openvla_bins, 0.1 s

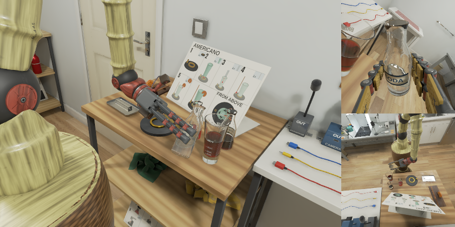R 51 59 667, 71 61 -35, -31 -17 -94, 54. Base. Camera 535, 6 -86 -50

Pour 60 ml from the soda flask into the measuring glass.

125 126 130 133 133 126 86 128 128 128
